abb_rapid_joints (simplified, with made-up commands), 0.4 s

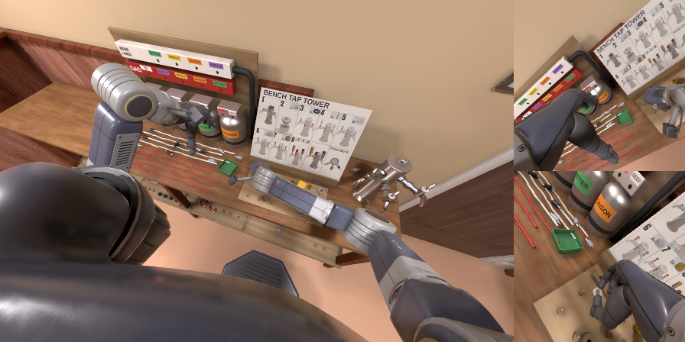R joints -7 44 -79 72 11 -62 60, 446 154 841, 1 1 -100, 90 43 1, 5, tips 18 31 107, 18 60 109, 7 44 68, -10 40 60, -21 40 54. L joints 74 58 -50 130 60 -108 27, 382 297 1130, 0 0 -100, -100 0 0, 96, tips 15 12 123, 21 -106 124, 4 -106 125, -13 -107 122, -28 -104 102. Torso joints 660. Base. Camera 98 26 1507, 50 18 -85, 33 -94 0
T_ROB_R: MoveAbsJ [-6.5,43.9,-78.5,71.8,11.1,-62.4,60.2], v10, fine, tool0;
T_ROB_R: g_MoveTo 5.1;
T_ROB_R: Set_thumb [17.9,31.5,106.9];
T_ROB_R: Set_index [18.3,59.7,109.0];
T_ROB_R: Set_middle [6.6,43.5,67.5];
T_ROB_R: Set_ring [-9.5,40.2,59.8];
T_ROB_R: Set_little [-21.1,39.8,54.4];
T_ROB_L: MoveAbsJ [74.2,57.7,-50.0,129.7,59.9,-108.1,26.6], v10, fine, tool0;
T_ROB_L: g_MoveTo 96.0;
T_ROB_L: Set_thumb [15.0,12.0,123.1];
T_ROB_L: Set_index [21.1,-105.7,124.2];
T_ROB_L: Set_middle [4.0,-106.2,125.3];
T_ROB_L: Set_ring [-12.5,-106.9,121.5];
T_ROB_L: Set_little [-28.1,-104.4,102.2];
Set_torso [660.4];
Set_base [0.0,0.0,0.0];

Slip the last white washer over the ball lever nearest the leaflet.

T_ROB_R: MoveAbsJ [16.8,45.9,-82.2,93.1,19.1,-71.3,47.5], v400, fine, tool0;
T_ROB_R: g_MoveTo 0.0;
T_ROB_R: Set_thumb [17.4,34.7,104.6];
T_ROB_R: Set_index [19.3,53.7,106.3];
T_ROB_R: Set_middle [6.6,44.6,64.7];
T_ROB_R: Set_ring [-10.5,42.0,57.8];
T_ROB_R: Set_little [-21.1,40.8,53.0];
T_ROB_L: MoveAbsJ [74.2,57.7,-50.0,129.7,60.0,-108.0,26.6], v10, fine, tool0;
Set_base [0.0,0.2,0.0];
